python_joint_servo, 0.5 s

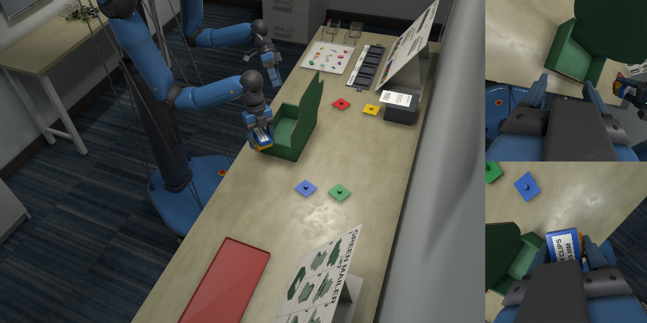R joints -11 9 106 -12 -106 49, 509 -176 963, 18 -17 -97, -67 -74 0, 64. L joints 4 -16 126 27 -79 20, 435 141 973, 50 -42 -76, 20 -80 57, 70. Torso joints 765. Base. Camera 959 -1052 1923, -36 58 -73, 89 44 -8
right.servo_j([-0.189, 0.158, 1.854, -0.205, -1.853, 0.848])
right.gripper.move(0.064)
left.servo_j([0.064, -0.288, 2.202, 0.473, -1.378, 0.345])
left.gripper.move(0.070)
torso.move(0.765)
base.move(0.000, 0.000, 0.000)

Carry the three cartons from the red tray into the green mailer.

right.servo_j([-0.190, 0.158, 1.856, -0.206, -1.855, 0.849])
right.gripper.move(0.062)
left.servo_j([0.066, -0.288, 2.202, 0.475, -1.379, 0.343])
base.move(-0.009, 0.017, 0.000)
